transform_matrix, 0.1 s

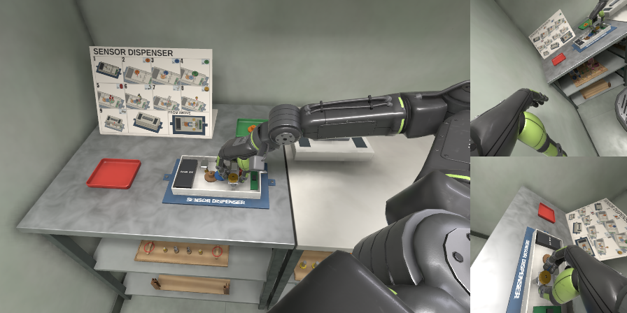R 410 -279 877, 1 1 -100, 88 48 1, 30, tips 15 24 125, 24 69 125, 6 69 126, -10 41 65, -22 41 57. L 267 414 1075, 0 0 -100, -85 53 0, 96, tips 15 12 123, 21 -106 124, 4 -106 125, -13 -107 122, -28 -104 102. Base. Head -36 45. Camera 86 -48 1350, 57 -41 -71, -59 -81 0
right matrix: -0.481 0.877 0.005 0.410 0.877 0.481 0.009 -0.279 0.006 0.009 -1.000 0.877; gripper: 0.030; thumb: 0.015 0.024 0.125; index: 0.024 0.069 0.125; middle: 0.006 0.069 0.126; ring: -0.010 0.041 0.065; little: -0.022 0.041 0.057
left matrix: -0.526 -0.850 -0.002 0.267 -0.850 0.526 0.000 0.414 0.001 0.002 -1.000 1.075; gripper: 0.096; thumb: 0.015 0.012 0.123; index: 0.021 -0.106 0.124; middle: 0.004 -0.106 0.125; ring: -0.013 -0.107 0.122; little: -0.028 -0.104 0.102
base: 0.000 0.000 0.000
head: -0.628 0.788

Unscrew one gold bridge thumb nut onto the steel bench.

right matrix: -0.195 0.981 0.008 0.410 0.981 0.195 0.007 -0.278 0.005 0.009 -1.000 0.877; gripper: 0.029; index: 0.024 0.068 0.125
base: 0.000 0.000 -0.001
head: -0.625 0.788
